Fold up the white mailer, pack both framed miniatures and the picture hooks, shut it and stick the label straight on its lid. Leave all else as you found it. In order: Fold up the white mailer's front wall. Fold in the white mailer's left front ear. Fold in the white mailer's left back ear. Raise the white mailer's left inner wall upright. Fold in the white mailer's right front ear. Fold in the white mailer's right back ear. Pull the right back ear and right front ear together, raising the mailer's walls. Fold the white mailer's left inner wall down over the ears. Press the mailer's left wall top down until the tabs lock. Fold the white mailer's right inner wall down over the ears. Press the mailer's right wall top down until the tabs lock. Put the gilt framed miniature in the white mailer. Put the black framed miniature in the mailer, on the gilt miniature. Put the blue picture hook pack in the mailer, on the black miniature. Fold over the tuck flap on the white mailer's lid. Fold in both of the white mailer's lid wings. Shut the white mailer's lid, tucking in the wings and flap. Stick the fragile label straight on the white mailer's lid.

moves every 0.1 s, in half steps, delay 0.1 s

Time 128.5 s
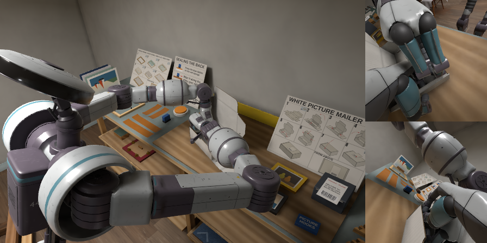C534 R498712543494583556466445577000t523554651i531566647m507546588e543661385 L509729553482591538462458583003t523461633i528430631m508444580e404654542

Ri498486492
Ri498485491 Lm500500502
hold
hold
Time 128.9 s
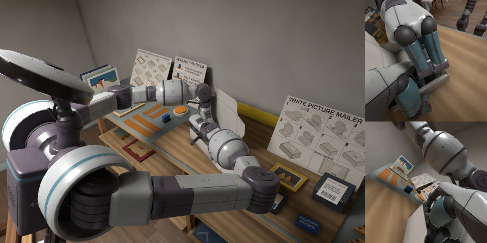C534 R498713543494582557466445576000t523554651i532565647m507546588e543662385 L509729553482591538462458583003t523461633i528430632m508445582e404654542

Ri497486492
hold
R500508506
R503494506
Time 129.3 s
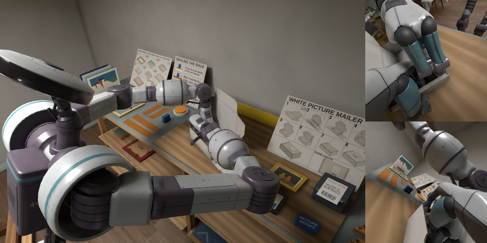C534 R497713542493582557466445576000t522554651i531565646m507546588e543662385 L509729553483591538462458583003t523461633i528430632m508445582e404654542

R505482507
R503474506
R500474506
R498476509
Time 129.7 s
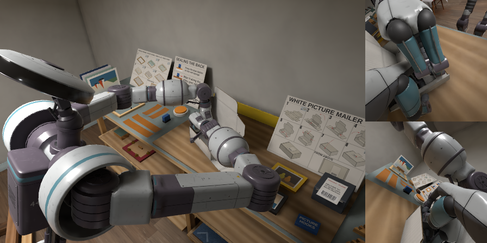C534 R497709543494583556466446577000t522554651i530565646m507546588e544659386 L509729553483591538462458583003t523461633i528430632m508445582e404654543

R496484510e502484510
R499492507e502488507
hold
R501504501
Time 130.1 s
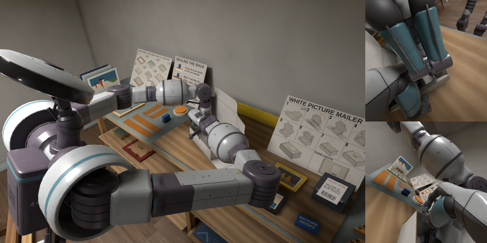C534 R497706544494583556466446577000t522554651i530565646m507546588e544657387 L509729553483591538462458583003t523461633i528430632m508445582e404654543

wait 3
Lt501497499
hold
hold
R496494510
R491488516
R489496517
